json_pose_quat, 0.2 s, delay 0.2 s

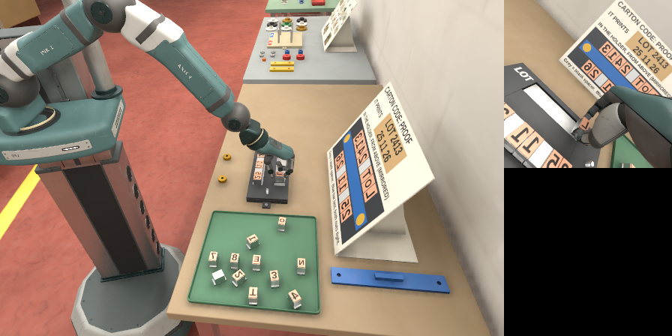R 186 642 53, -2 1 -100, 24 97 0, 11, tips 15 28 124, 15 64 125, 6 44 71. Base. Camera 885 461 671, -77 11 -63, 18 98 -5
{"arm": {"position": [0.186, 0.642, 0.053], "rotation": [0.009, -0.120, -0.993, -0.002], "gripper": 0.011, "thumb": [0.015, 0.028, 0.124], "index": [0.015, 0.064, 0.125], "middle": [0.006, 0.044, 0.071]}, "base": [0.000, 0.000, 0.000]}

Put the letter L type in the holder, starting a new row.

{"arm": {"position": [0.190, 0.640, 0.044], "rotation": [0.018, -0.138, -0.990, -0.004], "gripper": 0.000, "thumb": [0.015, 0.031, 0.124], "index": [0.015, 0.061, 0.124]}}
